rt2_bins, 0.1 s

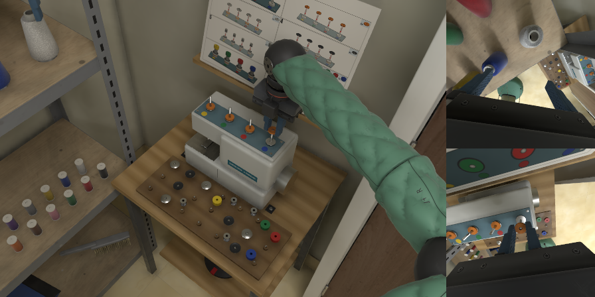R 831 -558 975, 0 0 -100, -66 -75 0, 22. L 901 -9 1260, 0 0 -100, 0 -100 0, 110. Camera 178 -373 1715, 63 -6 -78, -7 -100 2

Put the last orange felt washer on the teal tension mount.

0 128 128 128 128 128 128 216 128 128 128 128 128 128 0
